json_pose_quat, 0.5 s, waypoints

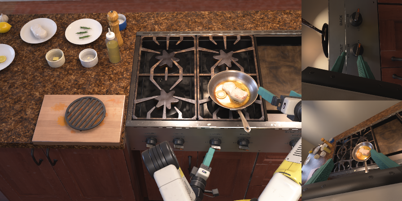R 312 -377 1307, 80 -34 -50, -55 -76 -35, 110. L 473 -261 839, 43 -90 -8, 17 17 -97, 35. Camera -53 411 2348, 49 -36 -80, -66 -75 -7
{"right": {"position": [0.312, -0.377, 1.307], "rotation": [0.003, -0.793, 0.346, -0.501], "gripper": 0.110}, "left": {"position": [0.473, -0.261, 0.839], "rotation": [0.222, -0.079, 0.732, -0.639], "gripper": 0.035}}

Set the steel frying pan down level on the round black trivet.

{"right": {"position": [0.311, -0.377, 1.308]}, "left": {"position": [0.455, -0.297, 0.965], "rotation": [0.178, -0.210, 0.768, -0.578], "gripper": 0.044}}
